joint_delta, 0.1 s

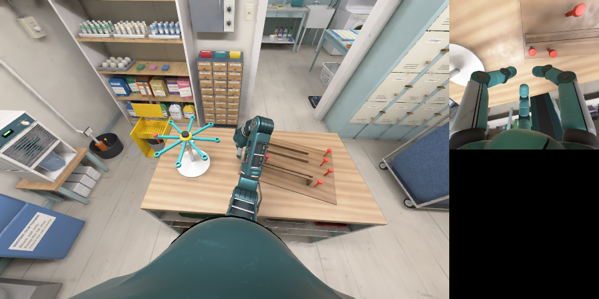R joints 14 33 102 32 -104 144, 555 -56 974, 3 0 -100, -78 -63 -2, 33, tips 0 -24 152, 22 13 152, -22 13 152. Torso joints 673. Base. Head 3 52. Camera 105 4 1561, 62 4 -79, 6 -100 0

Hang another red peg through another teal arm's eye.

R525484412498566433501t500501500i500500500m500500500 B500500500 E500500
